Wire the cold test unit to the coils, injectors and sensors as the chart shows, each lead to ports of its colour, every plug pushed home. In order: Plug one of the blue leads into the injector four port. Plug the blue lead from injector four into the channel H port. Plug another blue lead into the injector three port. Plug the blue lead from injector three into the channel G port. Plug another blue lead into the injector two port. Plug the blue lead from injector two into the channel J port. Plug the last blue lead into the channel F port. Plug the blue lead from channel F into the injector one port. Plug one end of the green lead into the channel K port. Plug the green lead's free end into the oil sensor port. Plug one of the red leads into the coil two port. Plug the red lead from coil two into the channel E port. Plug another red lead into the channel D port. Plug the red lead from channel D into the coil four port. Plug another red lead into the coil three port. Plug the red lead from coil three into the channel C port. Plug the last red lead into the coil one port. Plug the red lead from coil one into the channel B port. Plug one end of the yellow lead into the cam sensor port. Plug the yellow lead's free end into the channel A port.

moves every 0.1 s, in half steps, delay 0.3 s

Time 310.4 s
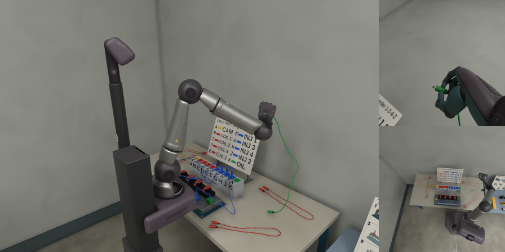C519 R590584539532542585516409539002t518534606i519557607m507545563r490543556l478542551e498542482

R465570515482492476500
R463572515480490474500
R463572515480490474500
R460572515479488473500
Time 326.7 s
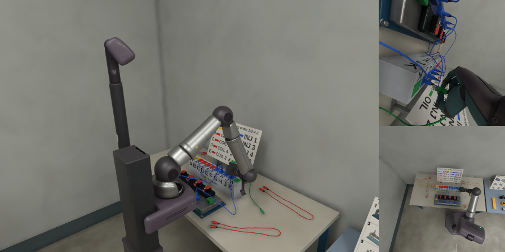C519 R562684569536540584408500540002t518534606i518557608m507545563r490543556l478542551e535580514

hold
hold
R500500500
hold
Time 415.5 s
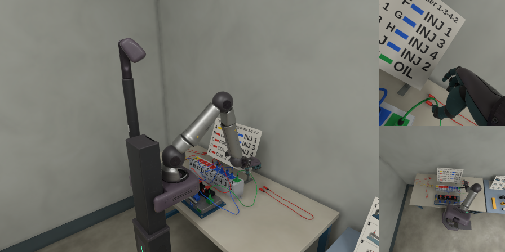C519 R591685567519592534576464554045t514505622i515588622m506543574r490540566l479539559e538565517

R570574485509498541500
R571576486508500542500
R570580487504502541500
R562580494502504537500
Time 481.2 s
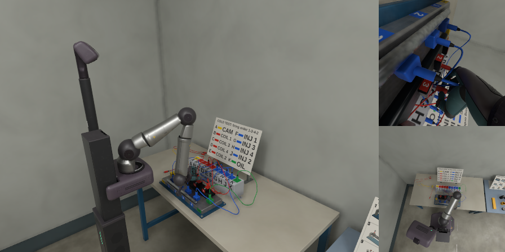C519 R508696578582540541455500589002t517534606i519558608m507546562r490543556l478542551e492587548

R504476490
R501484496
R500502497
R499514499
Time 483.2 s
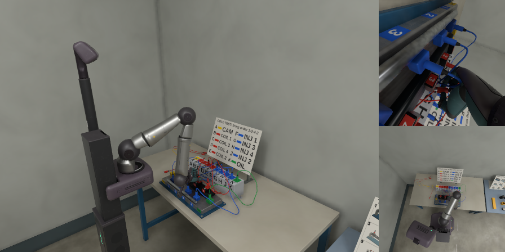C519 R509698575583540538455508589000t512536605i519557608m507546562r490543556l478542551e492587549

R499464501t506517491i503484489
R497466500t505512494i502487493r500500499l500500499
R499476499500500500500t504508497i501491496m500500499
R499486499t504508497i500491495
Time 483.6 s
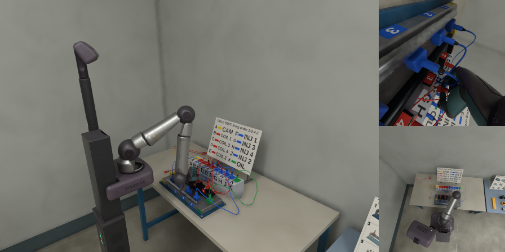C519 R509695575584539537455510589001t514536605i519557608m507546562r490543556l478542551e489583550

hold
Rt503509496m500500501l500500501
hold
hold
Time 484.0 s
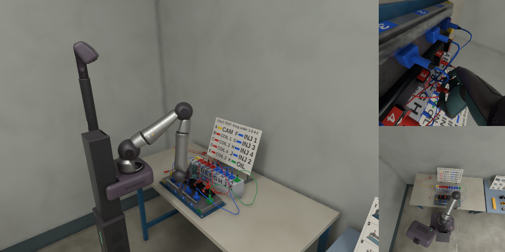C519 R509692575584540537455510589002t515535606i519557609m507546562r490543555l478542550e488580550

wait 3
R499498501
hold
hold
R499500499
hold
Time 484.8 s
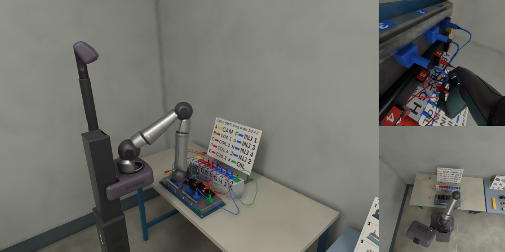C519 R509692575584540537455510589002t516535606i519557609m507546563r490543555l478542551e487580550

hold
R497508503t501509496r500500501
R495518506
R495522506
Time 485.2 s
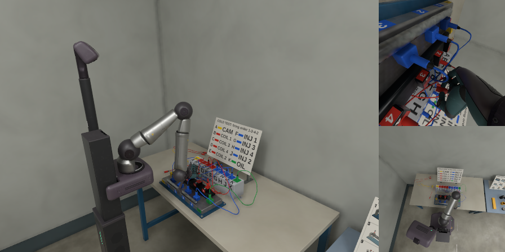C519 R509692576584540537455510589002t516535606i519557609m507546563r490543555l478542551e488580550

R497522503
R499514501
R496508502t504509496
R493502505
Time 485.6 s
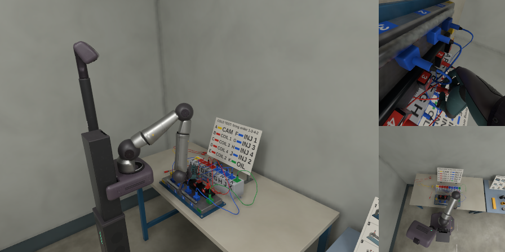C519 R509695576584540537455511589002t515535606i519557609m507546563r490543556l478542551e489583551

R491500510
R490500515
R488500516
R488500513
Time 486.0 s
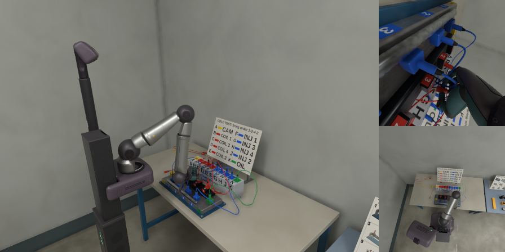C519 R508696577584540537455510589002t516535606i519557609m507546563r490543556l478542551e490584551

R489498509
R497498500
R505498488
R510498482
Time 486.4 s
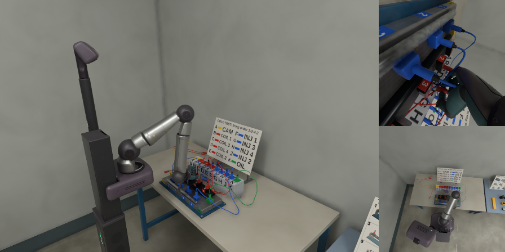C519 R507696579584539537455510589002t516535606i519557609m507546563r490543556l478542551e489585553

R510498480
R509496484
R504492490
R503496494
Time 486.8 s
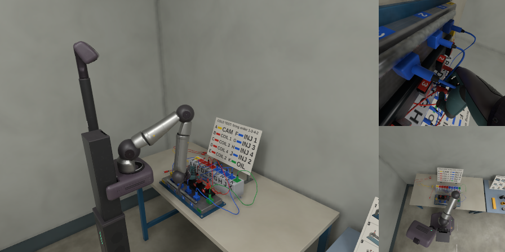C519 R507696578584540537455510589002t516535606i519557609m507546563r490543556l478542551e490584552

R500504497
R499510499
R499512499
R498508496
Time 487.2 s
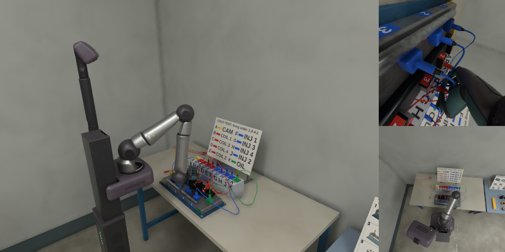C519 R508696577584540537455510589002t516535606i519557609m507546563r490543556l478542551e490584551

R500504492
R499502489t503511495i502489494
R499502489t503512494i502488492
R499504489501500501500t503514493i503486491
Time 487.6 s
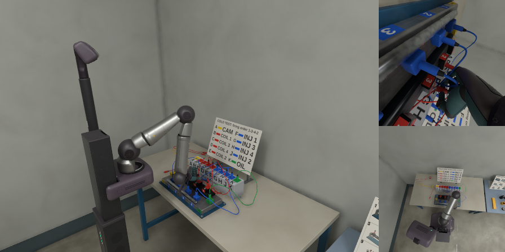C519 R508697577584540537455510589002t516535606i519557609m507546563r490543556l478542551e490585551

R499508489504500501500t503516492i503484490
Rt503518491i504483489
R500508492503500503500t503519489i504481487
hold
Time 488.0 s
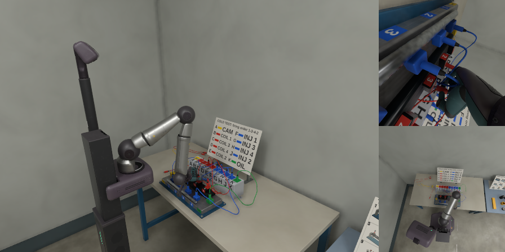C519 R508697576584539538455510589002t517535606i518558608m507546563r490543556l478542551e491586550

hold
hold
hold
R501508493501500501500
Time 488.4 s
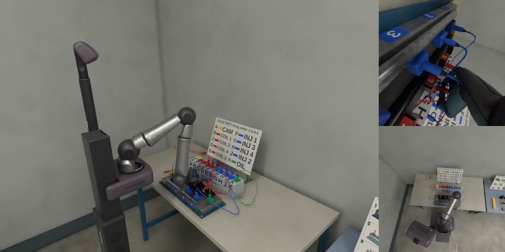C519 R508698575583540539455507589001t516536605i519558608m507546563r490543556l478542551e492587549

R502514491504500501500
R502518491
R502520491
hold
R501518493
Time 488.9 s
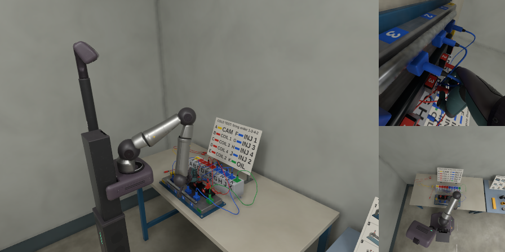C519 R509698575583539540455505589000t515537605i519558608m507546563r490543556l478542551e493589548

hold
hold
hold
R500506494493500496500
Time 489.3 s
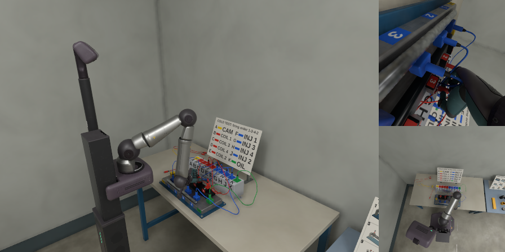C519 R509699575583539540455504589000t513537604i519558608m507546563r490543556l478542551e493590548

R497500495488500495500
R497498495488500495500
hold
R498502496
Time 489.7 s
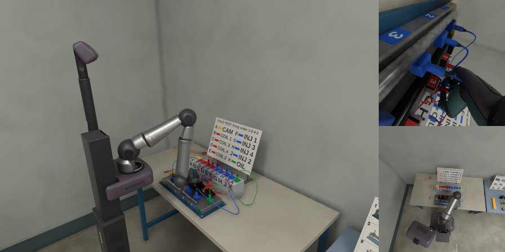C519 R509699575583540539455507589000t514537605i519558608m507546563r490543556l478542551e492588549

R498502496
hold
hold
R500504492513500506500
R501504487525500511500
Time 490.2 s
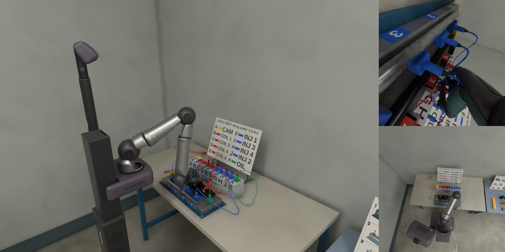C519 R509699575584540538455510589000t515537605i519558609m507546563r490543556l478542551e491587550

R502506486528500514500
R502508486520500510500
R502512489513500506500
R501516490509500505500
R500520492
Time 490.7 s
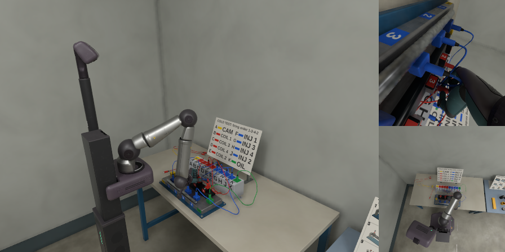C519 R509699575581540542455497589000t515537605i519558609m507546563r490543556l478542551e494591545

R501522493
hold
R501516493
R501516493
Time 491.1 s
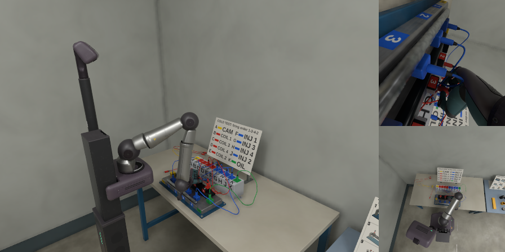C519 R509700575580540544455491589000t515537605i519559609m507546563r490543556l478542551e496594544

R500518492
hold
hold
hold
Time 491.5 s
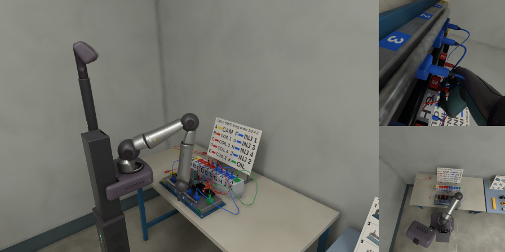C519 R509700575580540545455490589000t513538604i518559609m507546563r490543556l478542551e496594544

R497510495494502495500t506514493i503482489m500499501l501499501
R496502496490500494500t505505498i501492494m500499505r500500503l501498503
R496500496490500494500t504493501i499504498m500498508r500496506l501498506
Rt503490503i499509499m500500506r500496507l501498507
Rt502489503i499509499m500500506r500499506
Rt501493501i499507500m500499504l500500502
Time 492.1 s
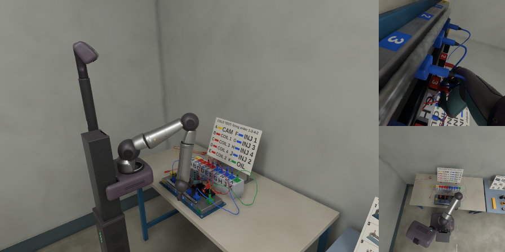C519 R509700575581540543455494589000t514537604i518560608m507544566r490543558l478540553e495593545

R493498496i500501501m499499505r500500502l500500501
R488496495t500500499m499500504r500500501
R477488490
R468476485i500499500m500501500
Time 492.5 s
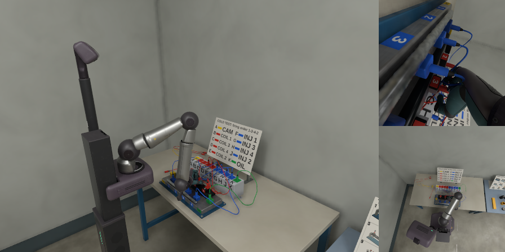C519 R509700574581540542455496589016t517526607i517570607m507543573r490540565l479539559e495592545

R461462481
R462452480m500500499
R469450483
R478456489
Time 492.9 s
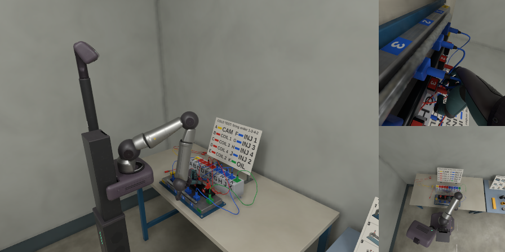C519 R505698573581540543455496589015t517526606i517568608m506544575r490540566l479539559e494590544

R487468494
hold
hold
R497496500
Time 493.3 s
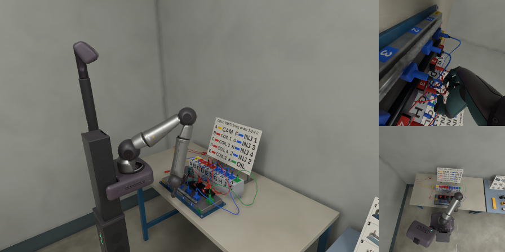C519 R501691570581540542455496589015t517526606i517568608m506543575r490540566l479539559e491584543

hold
hold
R499498499
hold
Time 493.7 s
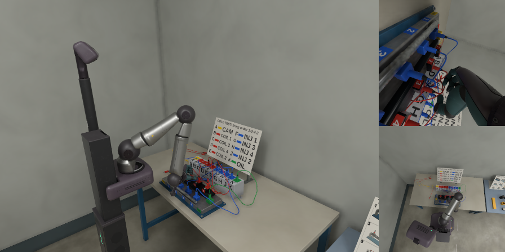C519 R500689570581540543455496589015t517526606i517568608m506543575r490540566l479539559e491583543

hold
R499492499499500501500t500501500i500498499m500500499
R496482499496498504500t500504499i501495498m500500497r500500498l500500498
R493466502492496509500t500501500i500498499m501500500r499500500l501500500
R492452503489494512500i500501501m500500501r500500501l500500501
R488438508487492518500t500499501l500500501
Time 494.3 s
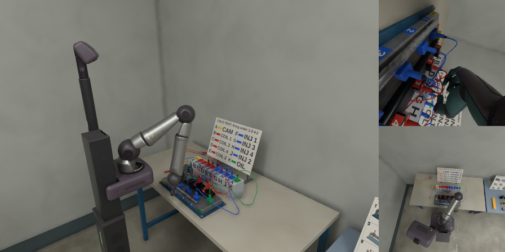C519 R500689570581540542455496589014t517527606i517567608m506543574r490540566l479539559e490581543

R484432512486490522500
R480434520485492526500
R478442528486494528500
R474452538486496531500
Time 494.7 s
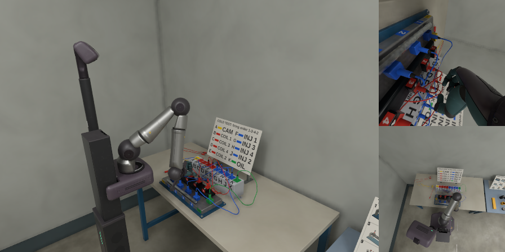C519 R499683571577547543453498588012t517527606i518567608m506543574r490540566l479539560e482571546

R470464548489498533500
R467476559491500535500
R466488566492502536500
R462498573492506536500
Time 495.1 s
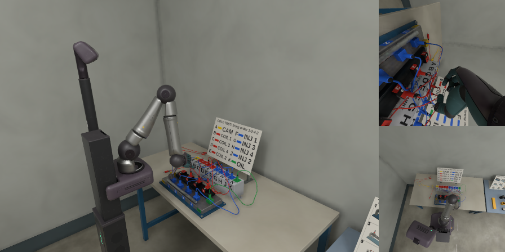C519 R495673576566563541449497586013t517527606i518567608m506543574r490540566l479539560e461553549

R461506577492506539500
R457514582492508539500
R455518583492506539500
R455522583489506539500
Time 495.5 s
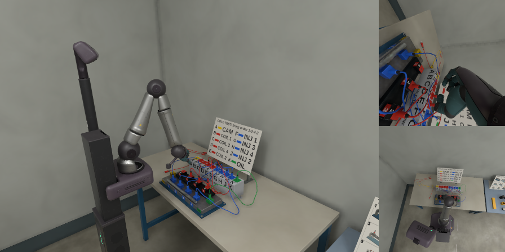C519 R489672587552577537452491587013t517527606i518567608m506543574r490540566l479539560e452548552

R457524582489506539500
R458524580488506538500
R458524577486504536500
R458524575484502534500
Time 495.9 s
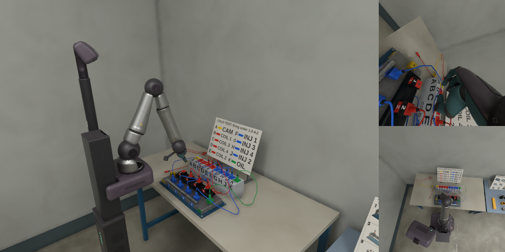C519 R482675600536588531458486589013t517527606i518567608m506543574r490540566l479539560e451549558

R459526570482500532500
R461526567481498531500
R465528563481498531500
R470532561481496531500
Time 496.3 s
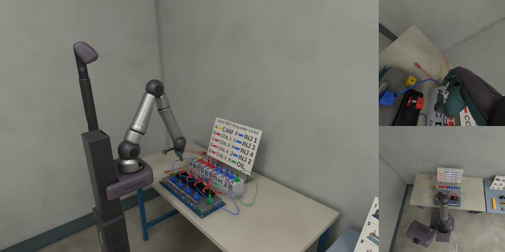C519 R474680612517596523462485591013t517527606i518567608m506543574r490540566l479539560e451552564

R471536560481494531500
R472542561481494531500
R472546561481494531500
R477554562479494532500
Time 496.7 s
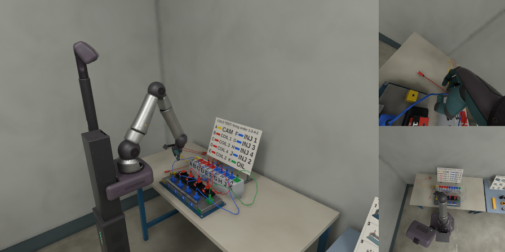C519 R468685623500599512463489592013t517527606i518567608m506543574r490540566l479539560e453558572

R478560564479494532500
R478568566479492535500
R480574568478494534500
R480578565478494534500
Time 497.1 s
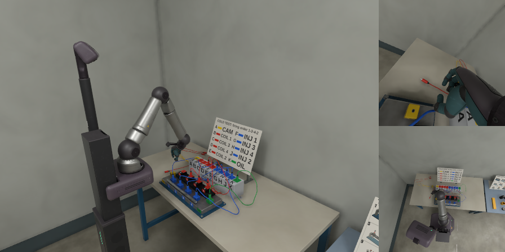C519 R463693633482598500461493592013t517527606i518567608m506543574r490540566l479539560e456568584

R476578559478494531500
R476570545480496525500
R475560531484496518500
R480542514491498510500
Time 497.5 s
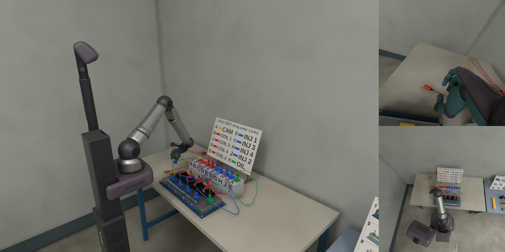C519 R460705643464593487459497591013t517527606i518567608m506543574r490540566l479539560e459586596

R483528504
hold
R494506497
hold
